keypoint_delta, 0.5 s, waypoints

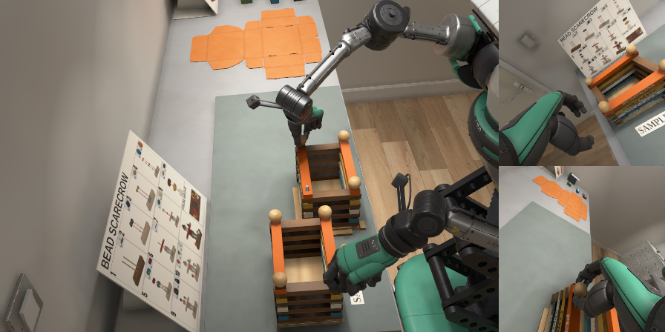R 47 879 1058, -1 100 0, 29 0 96, 20, tips 14 29 124, 23 64 125, 5 64 125, -10 43 56, -22 42 51. L 116 837 585, 0 100 1, 100 0 2, 44, tips 15 -17 125, 24 -76 125, 6 -77 125, -10 -40 66, -22 -39 59. Base. Camera 1886, -6 67 74, 100 10 0

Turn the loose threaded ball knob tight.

R500499500498501518505501482t504530488i498485495m500486494r500499500l500500500 L501500500t500501500i500500500m500500500r500500500l500500500 B500500500
